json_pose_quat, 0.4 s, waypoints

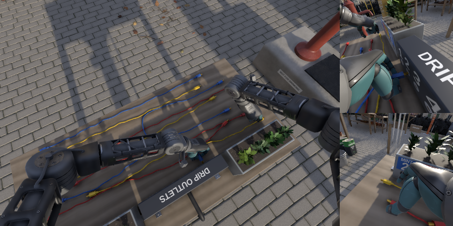R 457 -468 49, 14 -37 -92, -94 -34 0, 47, tips 15 4 124, 15 89 124, 6 43 74, -10 40 67. L 302 -164 29, -35 -9 -93, -28 96 1, 3, tips 17 -34 106, 18 -58 107, 6 -45 62, -10 -43 56. Base. Camera 218 -11 794, 39 -8 -92, -19 -98 0
{"right": {"position": [0.457, -0.468, 0.049], "rotation": [0.114, 0.802, -0.563, 0.166], "gripper": 0.047, "thumb": [0.015, 0.004, 0.124], "index": [0.015, 0.089, 0.124], "middle": [0.006, 0.043, 0.074], "ring": [-0.010, 0.040, 0.067]}, "left": {"position": [0.302, -0.164, 0.029], "rotation": [0.185, 0.138, -0.973, 0.019], "gripper": 0.003, "thumb": [0.017, -0.034, 0.106], "index": [0.018, -0.058, 0.107], "middle": [0.006, -0.045, 0.062], "ring": [-0.010, -0.043, 0.056]}, "base": [0.000, 0.000, 0.000]}

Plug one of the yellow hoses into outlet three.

{"right": {"position": [0.455, -0.467, 0.049], "rotation": [0.114, 0.800, -0.566, 0.164], "thumb": [0.015, 0.004, 0.123], "middle": [0.006, 0.044, 0.073], "ring": [-0.010, 0.040, 0.066]}, "left": {"position": [0.317, -0.159, 0.029], "rotation": [0.186, 0.137, -0.973, 0.019], "gripper": 0.000, "thumb": [0.020, -0.048, 0.098], "index": [0.021, -0.044, 0.100], "middle": [0.006, -0.045, 0.063], "ring": [-0.010, -0.043, 0.055]}}
